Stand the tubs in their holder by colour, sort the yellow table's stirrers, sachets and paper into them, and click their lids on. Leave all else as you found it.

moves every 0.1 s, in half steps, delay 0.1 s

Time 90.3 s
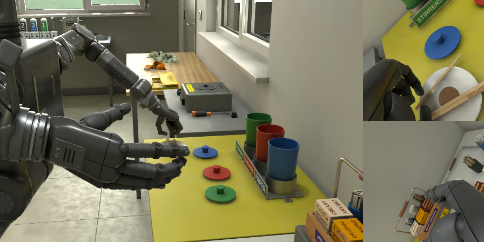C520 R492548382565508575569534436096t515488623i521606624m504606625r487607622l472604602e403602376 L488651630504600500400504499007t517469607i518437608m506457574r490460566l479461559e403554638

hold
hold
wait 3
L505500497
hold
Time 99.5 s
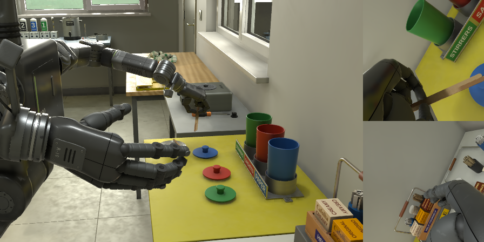C520 R492548382565508575569534436096t515488623i521606624m504606625r487607622l472604602e403602376 L520623627514592537401511510001t517465606i519444607m507455563r489457556l478458551e416568636

L585438485539508490500i500504498
L581442486539508490500
L576448487541508490500
L574454487539508490500
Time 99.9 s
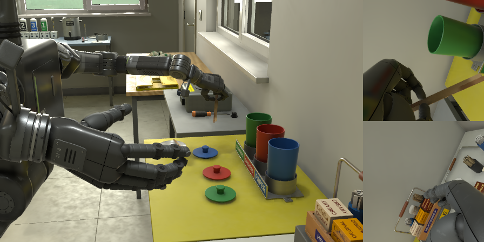C520 R492548382565508575569534436096t515488623i521606624m504606625r487607622l472604602e403602376 L538609624523577559403514519001t517465606i519444607m507455563r489457556l478458551e431577630

L576458487537508489500
L586460488535508491500i501504499
L601462487532506493500
L610474484528506492500e583500434
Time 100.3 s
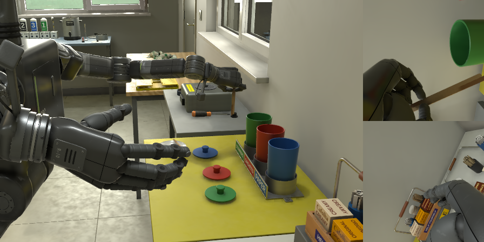C520 R492548382565508575569534436096t515488623i521606624m504606625r487607622l472604602e403602376 L554599623530557576405514528001t517465606i519444608m507455563r489457556l478458551e444581621

L608488484526506493500
L588514482520506494500
L560536478
L525556477i500504497
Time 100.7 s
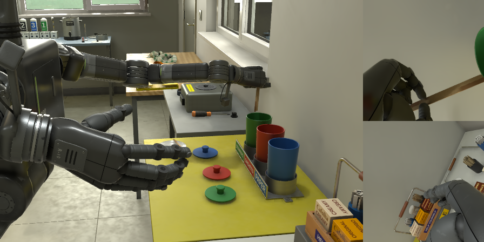C520 R492548382565508575569534436096t515488623i521606624m504606625r487607622l472604602e403602376 L576596619535541584406512533001t517465606i519444608m507455563r489457556l478458551e461581607

L499566477
L486572479
L484568478i501504498
L487554483
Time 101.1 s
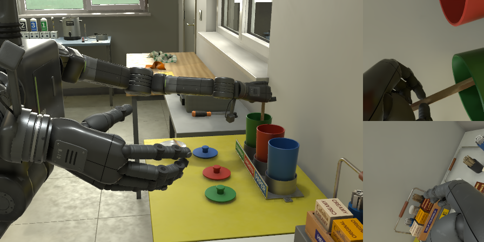C520 R492548382565508575569534436096t515488623i521606624m504606625r487607622l472604602e403602376 L579609614536540584407513534001t517465606i519444608m507455563r489457556l478458551e463587601

L492536488t502495498
L495518495
hold
hold
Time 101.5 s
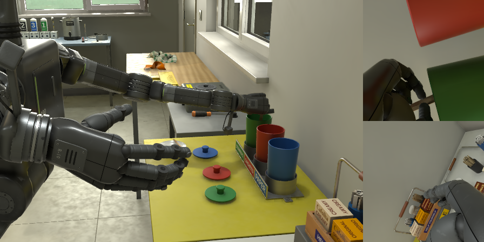C520 R492548382565508575569534436096t515488623i521606624m504606625r487607622l472604602e403602376 L577618611536540584407513534001t518465606i519444608m507455563r489457556l478458551e462591599

hold
Lt500495497
hold
L497496503
L497496505
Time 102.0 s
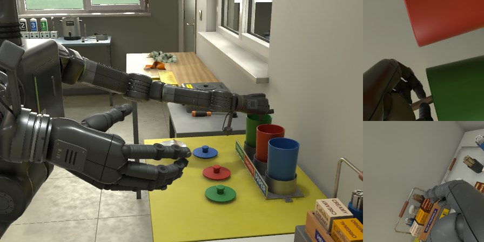C520 R492548382565508575569534436096t515488623i521606624m504606625r487607622l472604602e403602376 L577618611536540584407513534001t518465606i519444608m507455563r489457556l478458551e462591599

hold
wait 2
Lt501495498
hold
hold
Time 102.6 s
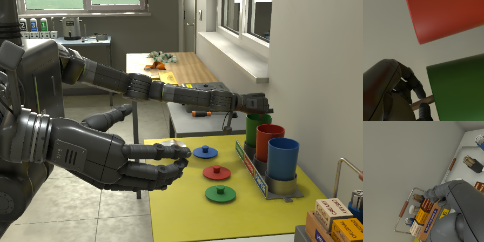C520 R492548382565508575569534436096t515488623i521606624m504606625r487607622l472604602e403602376 L577618612536540584407513534001t518465606i519444608m507455563r489457556l478458551e461591600

Lt500496498m500501501r500501500
Lr500501501l501501501
Lm500501502r500501502
Lt501496498
Ll500500501
Lm500500501
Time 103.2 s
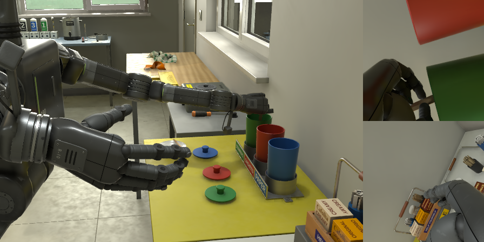C520 R492548382565508575569534436096t515488623i521606624m504606625r487607622l472604602e403602376 L577618612536540584407513534000t518465606i519444608m507456565r490458558l478459552e461591600

hold
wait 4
L498496502t500497499i500502499
L498494502t500499500i500501500
L500494502t500501500i500499500
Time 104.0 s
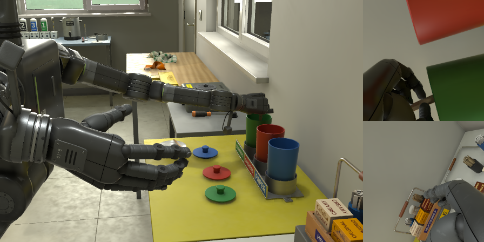C520 R492548382565508575569534436096t515488623i521606624m504606625r487607622l472604602e403602376 L577617612536540584407513534000t518465606i519444608m507456565r490458558l478459553e461591600

L500492502t500502500i500498500
L500488500t500503500i500497500
L496482501t500503500i499495500m500500503r500500502l500500502
L481474504t500501500m500501505r500501505l501501504
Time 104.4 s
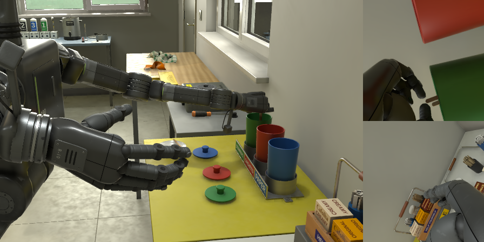C520 R492548382565508575569534436096t515488623i521606624m504606625r487607622l472604602e403602376 L577616612536540584407513534003t518467606i519442608m507456565r490458558l478459553e461591600

L459470510m500500506r500500504l500500503e470488545
L427484517489496504500m500500505r500500502l500500502
L405502523476494507500m500500502r500500502l500500502
L397514525465492509500m500500502
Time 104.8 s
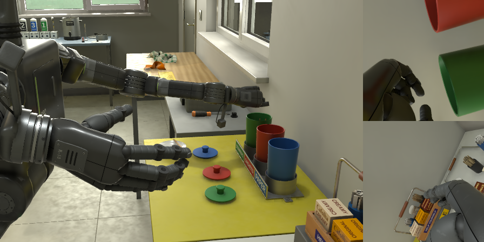C520 R492548382565508575569534437096t515488623i521606624m504606625r487607622l472604602e403602376 L566612613535545582406513532006t518468606i518438608m507456572r490458562l478459557e452589612

L399520526463492511500r500500502
L401526524463490513500l501500501
L399532524461490512500r500501501e422470557
L399536524461490512500l501501501
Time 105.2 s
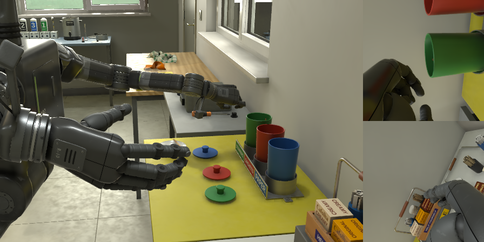C520 R492548382565508575569534437096t515488623i521606624m504606625r487607622l472604602e403602376 L548616617528564572404514525006t518468606i518438608m507456573r490458564l478460558e440587622

L400540526463490513500r500501501
L410540522463490511500
L420540522461490510500
L426540521461492512500
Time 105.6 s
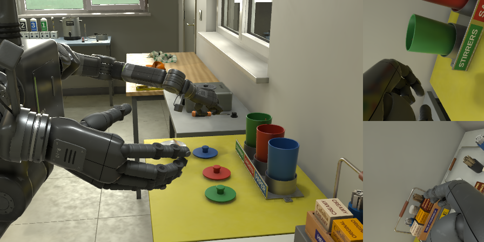C520 R492548382565508575569534437096t515488623i521606624m504606625r487607622l472604602e403602376 L527625621518583553402512515006t518468606i518438608m507456574r490460565l479461559e423579632

L426542521463492513500
L422548520463492513500
L420552520461490512500
L420554522461490510500
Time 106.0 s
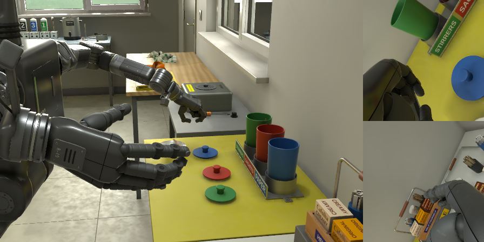C520 R492548382565508575569534436096t515488623i521606624m504606625r487607622l472604602e403602376 L511635624508595530400507507006t518468606i518438608m507456574r490460566l479461559e411567636

L420556522463492511500
L422554520472494508500
L433546517480496506500
L450534512489498504500
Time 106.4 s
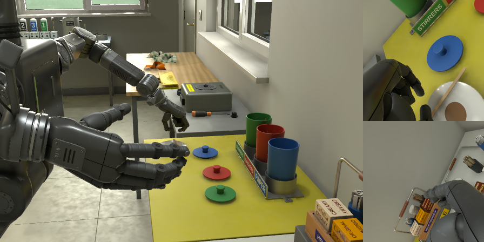C520 R492548382565508575569534436096t515488623i521606624m504606625r487607622l472604602e403602376 L491648628500600504400500500006t518468606i518438608m507456574r490460566l479461559e404554638

L466524507
L485512501
L496504499
hold
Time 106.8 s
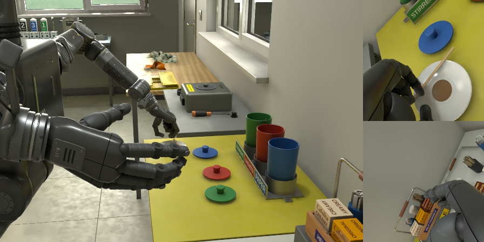C520 R492548382565508575569534436096t515488623i521606624m504606625r487607622l472604602e403602376 L485652629499600500400499499006t518468606i518438608m507456574r490460566l479461559e403553638

hold
hold
L502500498
L505502497
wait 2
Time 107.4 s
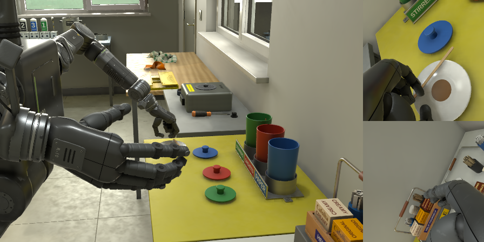C520 R492548382565508575569534436096t515488623i521606624m504606625r487607622l472604602e403602376 L485652629499600500400499499006t518468606i518438608m507456574r490460566l479461559e403553638

hold
L508498500500496500500
L515498499500490498500
L520500500501482494500
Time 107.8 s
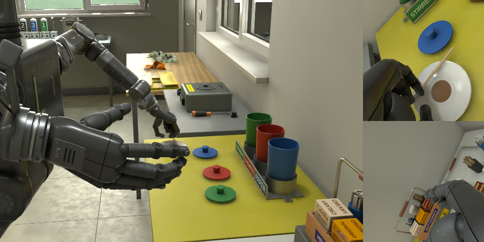C520 R492548382565508575569534436096t515488623i521606624m504606625r487607622l472604602e403602376 L486652629499600500400499498006t518468606i518438608m507456574r490460566l479461559e403554638

L525500499502476490500
L527498500502470488500
L529498498502468488500
L527498500502470488500
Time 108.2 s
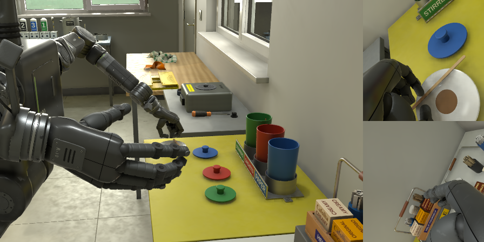C520 R492548382565508575569534436096t515488623i521606624m504606625r487607622l472604602e403602376 L491652629505600502402505482006t518468606i518438608m507456574r490460566l479461559e404557638

L525498499500474490500
L520498500499482494500
L516500499501488496500
L510500500
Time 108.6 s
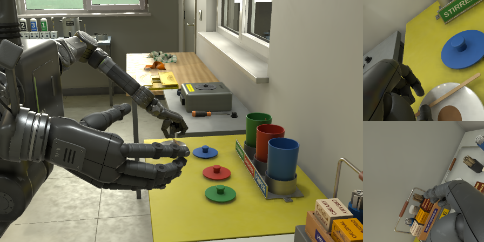C520 R492548382565508575569534436096t515488623i521606624m504606625r487607622l472604602e403602376 L496652629511599504407512465006t518468606i518438608m507456574r490460566l479461559e406561637

hold
hold
hold
L500508500
L500518500
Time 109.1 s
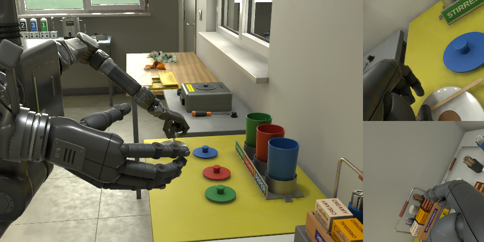C520 R492548382565508575569534436096t515488623i521606624m504606625r487607622l472604602e403602376 L497652629512599505408513463006t518468606i518438608m507456574r490460566l479461559e407562637

L500528500
L502530500500502500500
L500526500
L500520500
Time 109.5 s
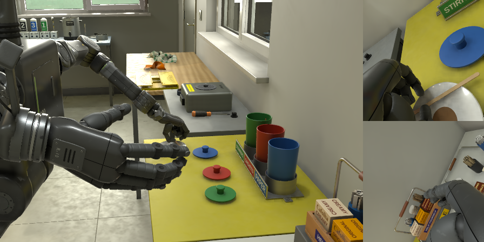C520 R492548382565508575569534436096t515488623i521606624m504606625r487607622l472604602e403602376 L497657629512599505408513463006t518468606i518438608m507456574r490460566l479461559e408565637

L502510500
hold
hold
L500500500
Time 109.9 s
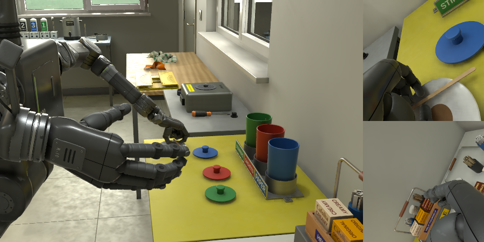C520 R492548382565508575569534436096t515488623i521606624m504606625r487607622l472604602e403602376 L497660629512599505408513464006t518468606i518438608m507456574r490460566l479461559e409567637

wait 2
Lt500495500i501506500
hold
Li501506500
Li501506499
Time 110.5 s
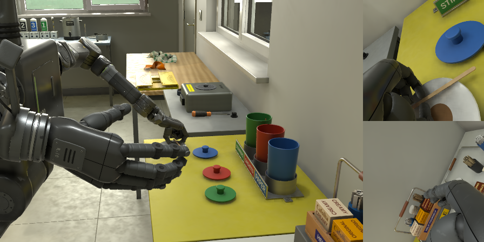C520 R492548382565508575569534436096t515488623i521606624m504606625r487607622l472604602e403602376 L497660629512599505408513464000t518464606i519443608m507456574r490460566l479461559e409567637

Li501506499
Lt500503499i500501499
Lt500500498i500501498
Lt500497498i500503498m500500497r500500497l500500497
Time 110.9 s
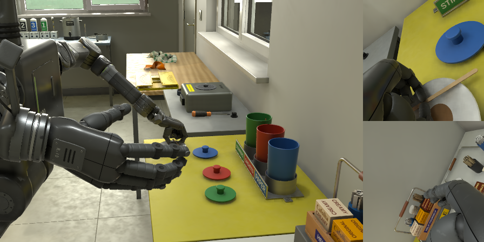C520 R492548382565508575569534436096t515488623i521606624m504606625r487607622l472604602e403602376 L497660629512599505408513464000t518465606i519446608m507456574r490460566l479461559e409567637

L502494500i500504498l501500497
L502484500i500503499m500500497r500500497
L502472500m500500497r500500497l501500498
L502458500t501497499i501503499m500500497l500500498
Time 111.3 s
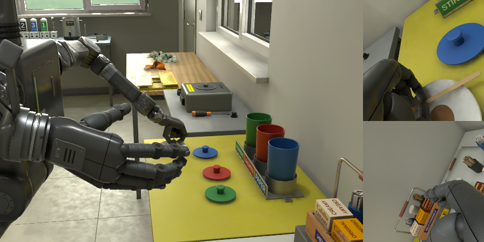C520 R492548382565508575569534436096t515488623i521606624m504606625r487607622l472604602e403602376 L497658629512599504408513463000t517464606i519448607m507456570r490460562l479461556e408566637

L502458500m500500497r500500497l500500498
L502466498t501496498m500500497r500499498l500499498
L502480498t500494497i500503499m500500497r500499498
L502490500
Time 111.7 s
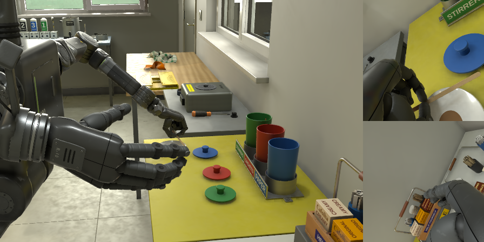C520 R492548382565508575569534436096t515488623i521606624m504606625r487607622l472604602e403602376 L497650629512599505408513464000t518464606i520449606m507456566r490459559l479460554e407562637

Lm500499498r500499498l500499498
hold
hold
L513490499t501494497m500500499r500499499l500499499
L527476498504502501500
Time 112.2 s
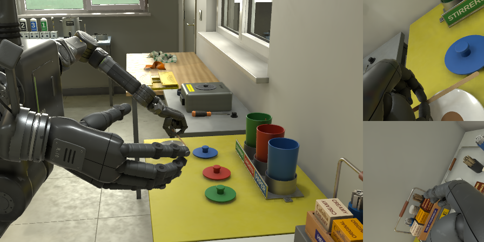C520 R492548382565508575569534436096t515488623i521606624m504606625r487607622l472604602e403602376 L497649629512599505408513464000t517464607i519449606m507455564r490458557l478459552e406561638

L548454494512504502500
L564438489519504506500
L572432487529506508500
L574434487535510509500e554542487
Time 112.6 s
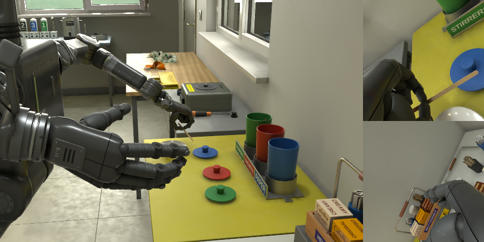C520 R492548382565508575569534436096t515488623i521606624m504606625r487607622l472604602e403602376 L505641628510599512407514466000t518464607i519449606m507455563r490458557l478458551e409564637

L572436487537510510500
L570434488539510510500
L570434486539510510500
L570436488539510508500i500502500r499499499
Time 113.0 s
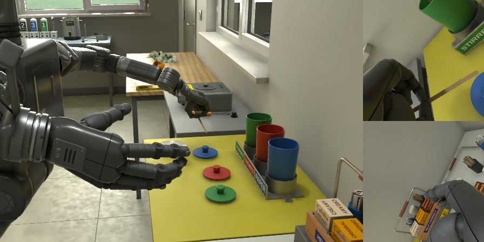C520 R492548382565508575569534436096t515488623i521606624m504606625r487607622l472604602e403602376 L520627626505593536404514476000t518464607i519449606m507455563r490458557l478458551e422573633

L568438488537510508500
L566442489537510510500
L564446489539510510500
L562452489539510508500
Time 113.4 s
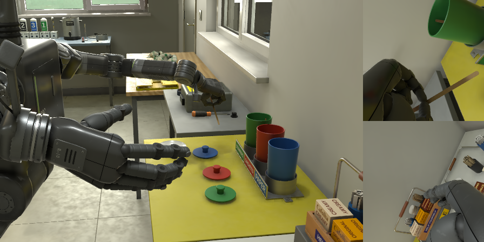C520 R492548382565508575569534436096t515488623i521606624m504606625r487607622l472604602e403602376 L534614625502581559402512487000t518464607i519449607m507455563r489457556l478458551e437578626

L557458490537510508500
L557460492537510510500
L565458491535510509500e562484456
L578456490531510507500t501494495i500502500
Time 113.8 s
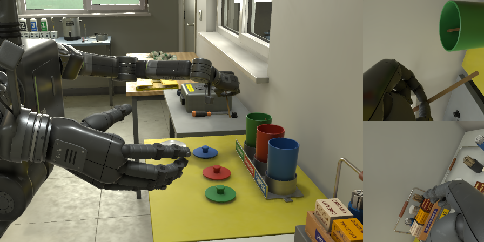C520 R492548382565508575569534436096t515488623i521606624m504606625r487607622l472604602e403602376 L547604624502562578400507497000t518464607i519449607m507455563r489457556l478458551e450578618

L595462487531510507500
L603478487531508507500
L594502483523506505500
L574524479514504503500
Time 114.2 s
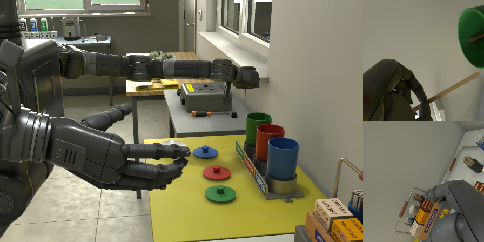C520 R492548382565508575569534436096t515488623i521606624m504606625r487607622l472604602e403602376 L565596622504543590400501504000t518464607i519449607m507455563r489457556l478458551e465575604

L542548476
L516562475
L499572475
L495568476
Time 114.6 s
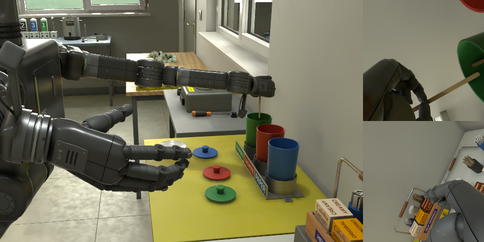C520 R492548382565508575569534436096t515488623i521606624m504606625r487607622l472604602e403602376 L576604617504537593400499505000t518464606i519449607m507455563r489457556l478458551e473577589

L496554481
L497536487
L499518494
L498506500
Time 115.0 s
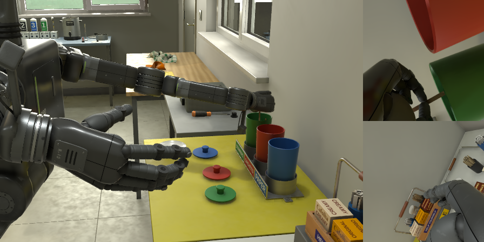C520 R492548382565508575569534436096t515488623i521606624m504606625r487607622l472604602e403602376 L576615612505537593400500505000t518464606i519449607m507455563r489457556l478458551e474582585

hold
hold
hold
hold
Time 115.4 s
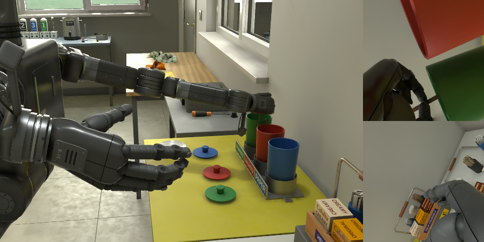C520 R492548382565508575569534436096t515488623i521606624m504606625r487607622l472604602e403602376 L576616612505537593400500505000t518464606i519449607m507455563r489457556l478458551e474582584

hold
L495498503
L495498505
hold
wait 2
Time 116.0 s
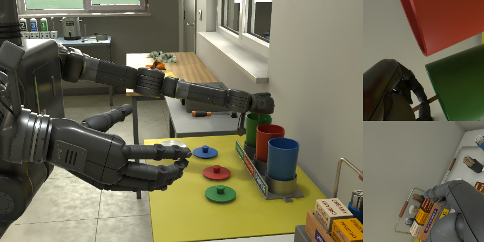C520 R492548382565508575569534436096t515488623i521606624m504606625r487607622l472604602e403602376 L575616612505537593400500505000t518464606i519449607m507455563r489457556l478458551e473583585

Lt501494497i500501502
Lt501499504i498490512m499504507
Lt499517516i499471519m498496536r500501502l501501501
Lt499540519i502455514m498469556r501502506l501502503
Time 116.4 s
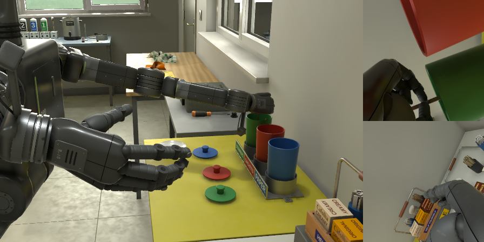C520 R492548382565508575569534436096t515488623i521606624m504606625r487607622l472604602e403602376 L575616612505537593400500505000t518462607i518446612m507457565r489457556l478458551e473583585

Lt499544511i503463505m501444550r500501506l501502506
Lt500527501i503479498m503449525r500501504l501502506
Lt498513497i504491498m500472505r500500502l500501504
Lt498505498i503494498m500484499r500500502l500501502
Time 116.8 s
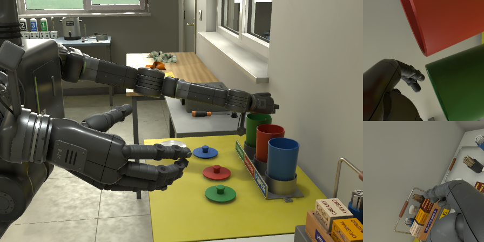C520 R492548382565508575569534436096t515488623i521606624m504606625r487607622l472604602e403602376 L575616612505537593400500505087t517507625i521400626m506410626r490459562l479461556e473583585

Lt499504499m499490500r500500502l500500502
Lt499502500r500500502
Lt500501500m500498500
L498496502t500493502i500506502m500502500r500501502
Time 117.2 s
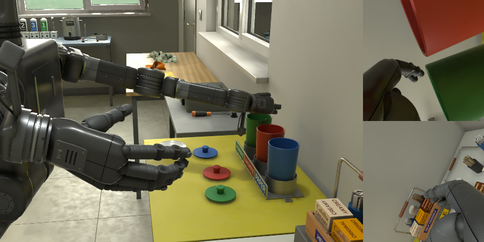C520 R492548382565508575569534436096t515488623i521606624m504606625r487607622l472604602e403602376 L575616612505537593400500505096t515512623i523394624m506394625r490459565l479461559e473583585

L495484503t500488502i500513502m500508500
L489470502t500485501i500515501m500512500
L471470502493498494500t500489500i500511500m500512500e481490549
L448476503486494491500t500492499i500509499m500512500
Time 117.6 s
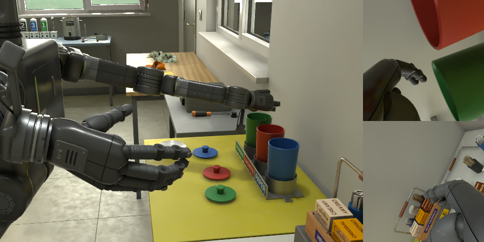C520 R492548382565508575569534436096t515488623i521606624m504606625r487607622l472604602e403602376 L574613612505538592400500505077t515498625i523409626m506404625r490460566l479461560e473582587

L443488506479488485500t500490500i500511500m500512500
L454498507473484482500t500487500i500511500m500512500
L460506506470484479500i500505500m500511500
L462508504470484479500t500498500i500505500m500505500
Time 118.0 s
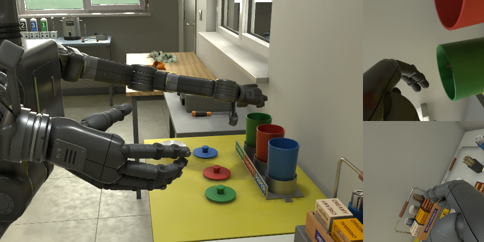C520 R492548382565508575569534436096t515488623i521606624m504606625r487607622l472604602e403602376 L564611612503552585401511496050t515485625i523421626m506419625r490460566l479461560e466582599

L460508504470484479500t500498500m500504500
L460508504469484481500t500495499i500504499m500503499r500500499
L458512505469484481500t499500500i500501500m500502500r500500499
L458512505470482479500t499500500r500500499
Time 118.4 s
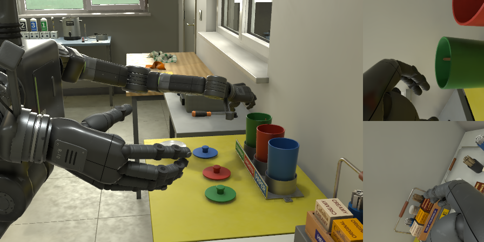C520 R492548382565508575569534436096t515488623i521606624m504606625r487607622l472604602e403602376 L556614612503569572404523482040t515481624i523426625m506425625r490460566l479461560e460585606

L460516506470482479500t500501500r500500501
L462518506469484481500r500500501
L462520506469484481500
L462522506470484479500e461508529
